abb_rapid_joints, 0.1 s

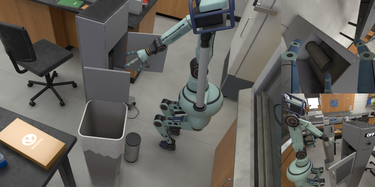R joints -15 -12 138 -30 -5 26, 432 135 896, 67 27 -69, 66 20 72, 142, tips 0 -82 147, 71 41 147, -71 41 147. Torso joints 88. Camera 21 1307 1869, 18 -68 -71, -93 -35 10
MoveAbsJ [-15.1,-11.6,137.8,-30.3,-5.3,26.4], vmax, fine, tool0;
g_MoveTo 142.1;
Set_thumb [0.0,-81.9,146.6];
Set_index [70.8,40.8,146.7];
Set_middle [-70.8,40.8,146.7];
Set_torso [88.4];

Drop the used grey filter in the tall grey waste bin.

MoveAbsJ [-6.0,-6.0,139.3,-34.5,-20.1,34.1], vmax, fine, tool0;
Set_thumb [0.0,-81.8,146.7];
Set_index [70.7,40.7,146.8];
Set_middle [-70.7,40.7,146.8];
